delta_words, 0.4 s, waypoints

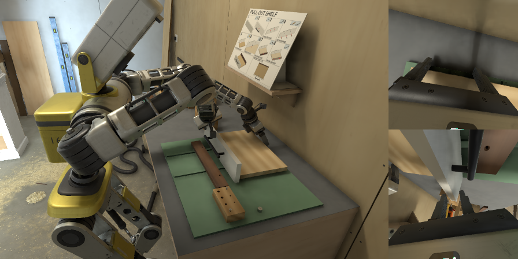R 77 503 971, 11 70 70, -87 41 -27, 30. L 329 580 1000, 51 85 16, 29 0 -96, 100. Base. Camera 1431, 1 48 88, 100 -2 0

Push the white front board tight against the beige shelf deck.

R right 19 away 9 tipaway 0 L left 11 down 8 near 3 ccw 3 B500500500
